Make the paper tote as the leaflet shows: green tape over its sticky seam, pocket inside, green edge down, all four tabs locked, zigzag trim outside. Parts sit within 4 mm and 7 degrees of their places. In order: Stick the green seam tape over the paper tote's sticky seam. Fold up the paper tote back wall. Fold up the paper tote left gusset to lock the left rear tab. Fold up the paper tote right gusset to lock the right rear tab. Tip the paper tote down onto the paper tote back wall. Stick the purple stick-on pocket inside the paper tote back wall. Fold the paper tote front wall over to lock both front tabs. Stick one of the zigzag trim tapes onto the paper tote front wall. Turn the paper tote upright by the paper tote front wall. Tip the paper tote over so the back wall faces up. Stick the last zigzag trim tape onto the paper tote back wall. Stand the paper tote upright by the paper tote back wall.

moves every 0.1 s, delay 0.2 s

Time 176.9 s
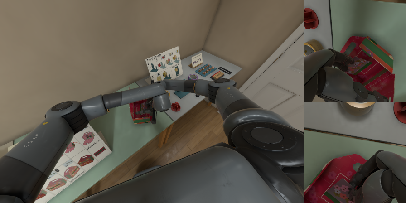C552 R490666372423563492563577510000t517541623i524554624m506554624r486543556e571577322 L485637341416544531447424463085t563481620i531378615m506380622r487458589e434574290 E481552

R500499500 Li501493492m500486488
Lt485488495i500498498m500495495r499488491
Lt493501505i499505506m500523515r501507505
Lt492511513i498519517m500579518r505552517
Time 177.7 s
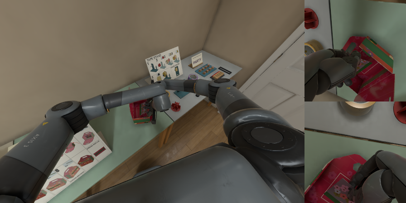C552 R490666372423563492563577510000t517541623i524554624m506554624r486543556e571577322 L485637341416544531447424463000t550412590i531378615m506447606r486440611e434574290 E481552

Lt497503501m500500493
Lt498502501r500500494
R497507499500498503500 L492507505r500499495
R491519498500496510500 L480520513t499501499
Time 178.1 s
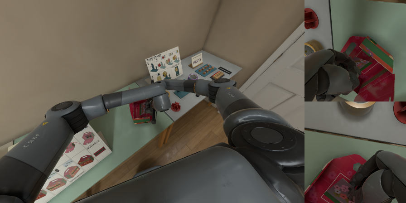C552 R490666372423563492563577510000t517541623i524554624m506554624r486543556e571577322 L485637341416544531447424463000t537422595i530389620m506460566r487464564e434574290 E481552

R490523498500495512500 L471530519
R493519499500497508500 L469532520
R495513500501499504500 L474530517
R497511499501500501500 L480529513500500500500
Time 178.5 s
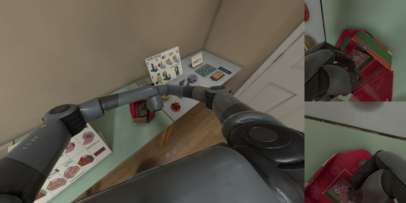C552 R486673371416553487552585513000t517541623i524554624m506554624r486543556e570584319 L476646347416544531447424463000t536423594i530389620m506460565r487463560e431576289 E481552

R499508499501500497500 L485528510
R500505499501500493500 L488527510
R500503500501500490500 L491521507
R500502501501500490500 L495510503
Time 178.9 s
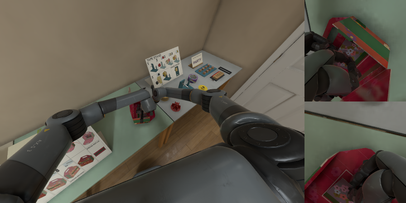C552 R485677371417554487553584514000t517541623i524554624m506553624r486543556e567587318 L467659353415543530447423463000t536423594i530389620m506460565r487463560e430581286 E481552

R500501501501500492500
R501501499
hold
hold
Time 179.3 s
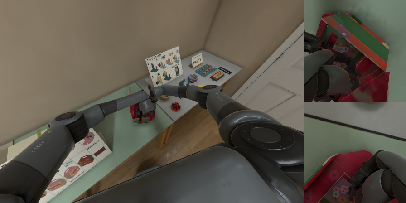C552 R486679371425564488563576515000t517541623i524554624m506554624r486543556e563584321 L466663354415544531447424463000t536423594i530389620m506460565r487463560e432583285 E481552

hold
hold
R499500500
R498500499
L500499499
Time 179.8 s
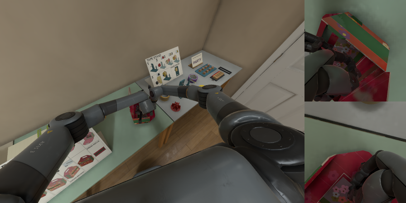C552 R486679371425565488563576515000t517541623i524554624m506554624r486543556e563584321 L466663354415544531447424463000t536423594i530389620m506460565r487463560e431583285 E481552

hold
hold
hold
R498500500 L499505501
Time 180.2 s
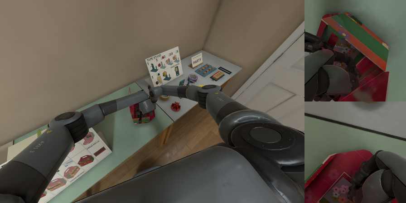C552 R485679371425565488563576515000t517541623i524554624m506554624r486543556e562584321 L465663354415544531447424463000t536423594i530389620m506460565r487463560e431583286 E481552

R496500499 L498510501
L498511501500499500500
L498510501
L499506501
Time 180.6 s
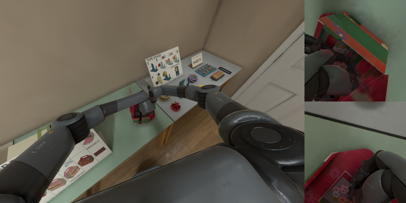C552 R484679371425565488563576515000t517541623i524554624m506554624r486543556e562584321 L465666354415544531447424463000t536423594i530389620m506460565r487463560e432584285 E481552

hold
Rt500507498i500494498m500497499 L500500500
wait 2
L500501500500500499500
R501500500 L500502500
